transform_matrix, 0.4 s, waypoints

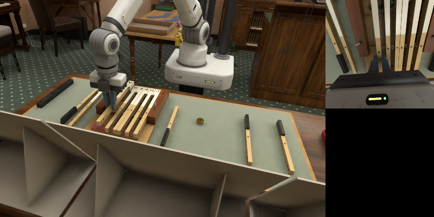R 606 -206 81, -1 0 -100, -1 100 0, 11. Base. Camera 1230 125 529, -81 -19 -55, -25 97 4
matrix: -1.000 -0.013 -0.009 0.606 -0.013 1.000 0.001 -0.206 0.009 0.001 -1.000 0.081; gripper: 0.011
base: 0.000 0.000 0.000

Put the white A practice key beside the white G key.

matrix: -1.000 -0.003 -0.006 0.605 -0.003 1.000 -0.002 -0.206 0.006 -0.002 -1.000 0.071; gripper: 0.000
base: 0.001 0.000 0.000
